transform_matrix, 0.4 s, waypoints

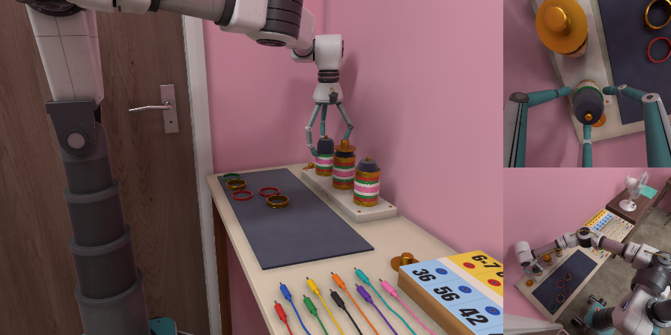R 647 109 97, 0 0 -100, -71 71 0, 66, tips 0 -39 200, 33 20 199, -34 20 199. Base. Camera 170 -869 416, 23 92 -32, 97 -25 -4
matrix: -0.707 -0.707 -0.002 0.647 -0.707 0.707 -0.002 0.109 0.003 0.000 -1.000 0.097; gripper: 0.066; thumb: 0.000 -0.039 0.200; index: 0.033 0.020 0.199; middle: -0.034 0.020 0.199
base: 0.000 0.000 0.000

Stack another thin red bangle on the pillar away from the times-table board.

matrix: -0.707 -0.707 -0.002 0.633 -0.707 0.707 -0.003 0.106 0.003 -0.001 -1.000 0.135; gripper: 0.065; thumb: 0.000 -0.040 0.200; index: 0.034 0.020 0.199
